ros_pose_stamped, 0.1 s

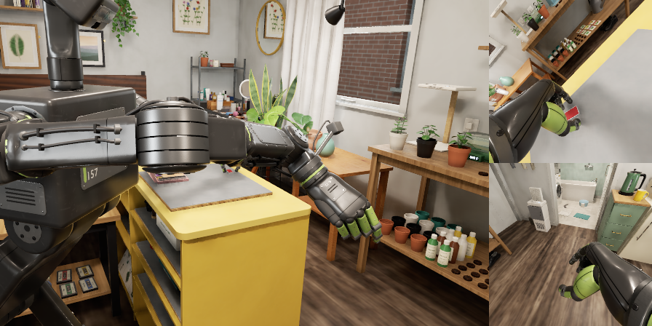R 631 50 188, 41 38 -83, 67 -74 -1, 32, tips 16 14 124, 15 79 125, 6 44 74, -10 40 66, -22 39 59. L 142 823 33, 1 0 -100, -86 -51 -1, 22, tips 15 -21 124, 15 -73 125, 6 -43 74, -10 -40 66, -21 -39 59. Base. Camera 560 -669 511, -22 93 -28, 97 25 4
right_pose: {position: {x: 0.6311, y: 0.0504, z: 0.1876}, orientation: {x: -0.893, y: -0.342, z: -0.272, w: 0.110}}
right_gripper: {position: 0.0320}
right_thumb: {thumb_x: 0.0155, thumb_y: 0.0143, thumb_z: 0.1243}
right_index: {index_x: 0.0152, index_y: 0.0789, index_z: 0.1254}
right_middle: {middle_x: 0.0061, middle_y: 0.0437, middle_z: 0.0744}
right_ring: {ring_x: -0.0101, ring_y: 0.0403, ring_z: 0.0656}
right_little: {little_x: -0.0217, little_y: 0.0393, little_z: 0.0591}
left_pose: {position: {x: 0.1416, y: 0.8232, z: 0.0332}, orientation: {x: -0.870, y: 0.493, z: -0.002, w: 0.003}}
left_gripper: {position: 0.0221}
left_thumb: {thumb_x: 0.0149, thumb_y: -0.0209, thumb_z: 0.1243}
left_index: {index_x: 0.0149, index_y: -0.0726, index_z: 0.1252}
left_middle: {middle_x: 0.0061, middle_y: -0.0433, middle_z: 0.0742}
left_ring: {ring_x: -0.0097, ring_y: -0.0405, ring_z: 0.0659}
left_little: {little_x: -0.0209, little_y: -0.0394, little_z: 0.0593}
base: {forward: 0.0000, left: 0.0000, turn_left: 0.000}

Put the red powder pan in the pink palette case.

right_gripper: {position: 0.0319}
right_thumb: {thumb_x: 0.0156, thumb_y: 0.0138, thumb_z: 0.1242}
right_index: {index_x: 0.0152, index_y: 0.0785, index_z: 0.1253}
right_middle: {middle_x: 0.0061, middle_y: 0.0437, middle_z: 0.0745}
right_ring: {ring_x: -0.0101, ring_y: 0.0404, ring_z: 0.0653}
right_little: {little_x: -0.0215, little_y: 0.0394, little_z: 0.0589}
left_pose: {position: {x: 0.1410, y: 0.8231, z: 0.0275}, orientation: {x: -0.870, y: 0.493, z: -0.003, w: 0.003}}
left_gripper: {position: 0.0220}
left_thumb: {thumb_x: 0.0148, thumb_y: -0.0216, thumb_z: 0.1243}
left_index: {index_x: 0.0147, index_y: -0.0724, index_z: 0.1251}
left_middle: {middle_x: 0.0061, middle_y: -0.0434, middle_z: 0.0746}
left_ring: {ring_x: -0.0106, ring_y: -0.0405, ring_z: 0.0660}
left_little: {little_x: -0.0214, little_y: -0.0394, little_z: 0.0593}
base: {forward: 0.0000, left: -0.0001, turn_left: 0.000}
